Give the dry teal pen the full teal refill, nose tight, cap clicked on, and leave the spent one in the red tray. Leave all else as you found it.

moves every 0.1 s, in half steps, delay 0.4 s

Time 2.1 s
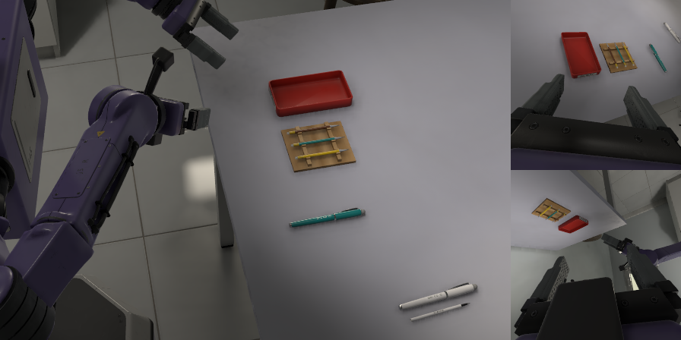C548 R463739499524565572405502530094e425702379 L482772575577559476477490403094e367751629

hold
Le500488504
Le501472508
Le503458510
Le499452512
Le503452510
Le505456508
Le503458508
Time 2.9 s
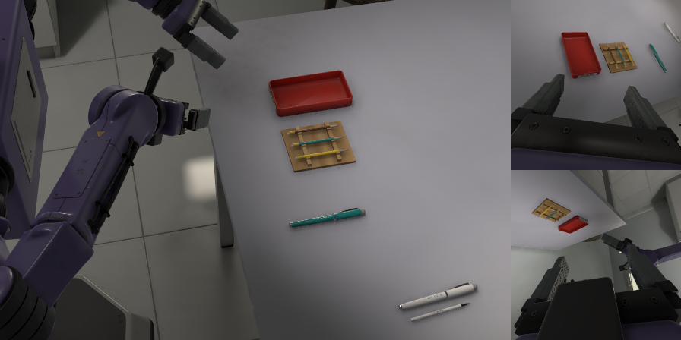C548 R463739499524565572405502530094e425702379 L482772575577559476477489403094e367748629

Le505462506
Re492488503
Re487476506
Re479464508
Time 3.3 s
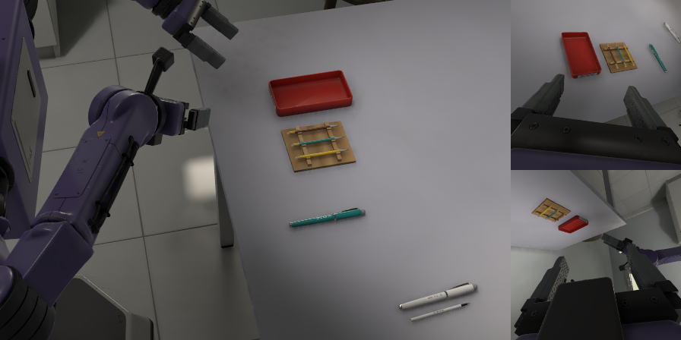C548 R463739499524565572405502530094e425702379 L482772575577559476477489403094e367741631

R500500500500500500460e477458511 L500500500500500500460
R513506492506504501460e478476502 L510504481500496502460
R536512482515512504460 L527510451503492506460
R561522469525520507474 L545516416503488508473
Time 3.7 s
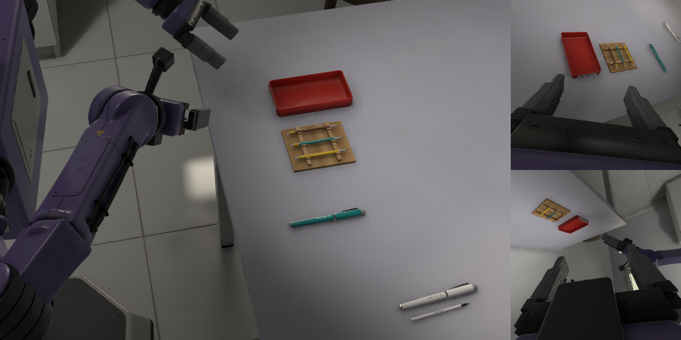C548 R463739499524565572405501530094e423699380 L482772575577559475477489403094e368738631

R582528459531526511500 L558520393505484509500
R589534452538530512500 L565522378505482511500
R589536450538532512500 L568522374505482511500e722422447
R583536449540534512500 L568522372505482511500e714436420
